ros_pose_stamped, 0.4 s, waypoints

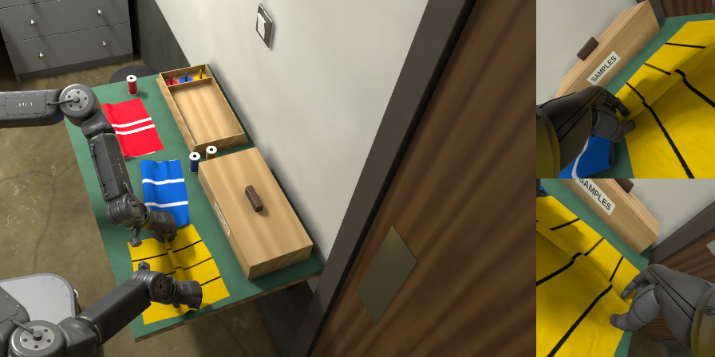R 568 -278 12, 0 0 -100, 99 14 0, 20, tips 12 11 104, 14 51 102, 6 37 60, -8 34 53, -18 33 48. L 541 -79 11, 1 0 -100, -99 -14 -1, 0, tips 16 -35 102, 17 -47 103, 5 -38 53, -8 -36 47, -18 -35 43. Base. Camera 455 -907 1335, 25 58 -78, 96 -27 11
right_pose: {position: {x: 0.5681, y: -0.2778, z: 0.0122}, orientation: {x: 0.654, y: 0.757, z: -0.001, w: 0.001}}
right_gripper: {position: 0.0196}
right_thumb: {thumb_x: 0.0121, thumb_y: 0.0115, thumb_z: 0.1044}
right_index: {index_x: 0.0144, index_y: 0.0507, index_z: 0.1022}
right_middle: {middle_x: 0.0056, middle_y: 0.0366, middle_z: 0.0598}
right_ring: {ring_x: -0.0081, ring_y: 0.0337, ring_z: 0.0533}
right_little: {little_x: -0.0175, little_y: 0.0329, little_z: 0.0484}
left_pose: {position: {x: 0.5411, y: -0.0793, z: 0.0107}, orientation: {x: -0.756, y: 0.654, z: -0.003, w: 0.003}}
left_gripper: {position: 0.0000}
left_thumb: {thumb_x: 0.0159, thumb_y: -0.0351, thumb_z: 0.1019}
left_index: {index_x: 0.0170, index_y: -0.0472, index_z: 0.1034}
left_middle: {middle_x: 0.0054, middle_y: -0.0375, middle_z: 0.0526}
left_ring: {ring_x: -0.0081, ring_y: -0.0358, ring_z: 0.0469}
left_little: {little_x: -0.0184, little_y: -0.0353, little_z: 0.0427}
base: {forward: 0.0000, left: 0.0000, turn_left: 0.000}

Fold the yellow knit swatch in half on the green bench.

right_pose: {position: {x: 0.5705, y: -0.2784, z: 0.0087}, orientation: {x: 0.654, y: 0.756, z: 0.000, w: 0.001}}
right_gripper: {position: 0.0000}
right_thumb: {thumb_x: 0.0143, thumb_y: 0.0374, thumb_z: 0.0987}
right_index: {index_x: 0.0154, index_y: 0.0390, index_z: 0.0993}
right_middle: {middle_x: 0.0056, middle_y: 0.0366, middle_z: 0.0558}
right_ring: {ring_x: -0.0081, ring_y: 0.0336, ring_z: 0.0505}
right_little: {little_x: -0.0174, little_y: 0.0329, little_z: 0.0457}
left_pose: {position: {x: 0.5415, y: -0.0807, z: 0.0068}, orientation: {x: -0.755, y: 0.655, z: 0.000, w: 0.001}}
left_gripper: {position: 0.0004}
left_thumb: {thumb_x: 0.0148, thumb_y: -0.0472, thumb_z: 0.0967}
left_index: {index_x: 0.0167, index_y: -0.0333, index_z: 0.0971}
left_middle: {middle_x: 0.0054, middle_y: -0.0376, middle_z: 0.0525}
left_ring: {ring_x: -0.0082, ring_y: -0.0360, ring_z: 0.0467}
left_little: {little_x: -0.0180, little_y: -0.0345, little_z: 0.0433}
base: {forward: 0.0001, left: -0.0001, turn_left: 0.000}
